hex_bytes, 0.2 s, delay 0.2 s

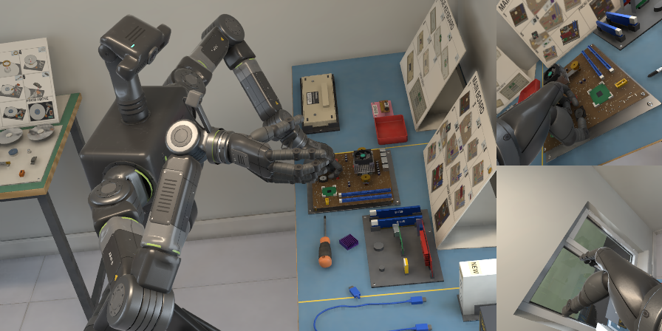R -22 783 1127, 97 -1 26, 26 5 -96, 96, tips 15 -12 123, 21 106 124, 4 106 125, -13 107 122, -28 104 102. L -8 1418 1821, -1 100 -1, -100 -1 3, 16, tips 18 -26 107, 17 -68 108, 6 -44 67, -10 -41 59, -22 -41 53. Base. Camera 1435, -10 59 80, 99 16 0

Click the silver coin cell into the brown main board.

8008008008008008000008008008008008008008008008008008008008008008007FD8037F5800800800ECB8057E5805802823803800800800800800800800800800800800800
